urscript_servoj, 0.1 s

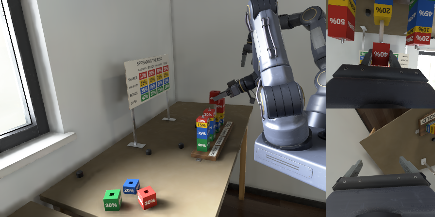R joints 10 30 10 61 -24 79 -8, 578 -331 324, 17 2 -99, -11 99 0, 110. L joints -51 43 -8 123 -92 67 147, 452 83 206, 77 45 -46, -51 86 1, 45. Torso joints 535. Base. Camera -318 910 493, 80 -52 -29, -56 -83 -6
servoj([0.1687, 0.5191, 0.1675, 1.0734, -0.4138, 1.3746, -0.1315]) # right
rq_move(0) # right
servoj([-0.8941, 0.7484, -0.1440, 2.1516, -1.6085, 1.1745, 2.5716]) # left
rq_move(152) # left
set_torso([0.535])
set_base([0.000, 0.000, 0.0000])

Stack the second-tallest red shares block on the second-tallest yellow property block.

servoj([-0.8917, 0.7661, -0.1446, 2.1513, -1.6167, 1.1722, 2.5913]) # left
rq_move(178) # left
set_base([0.000, 0.000, -0.0004])
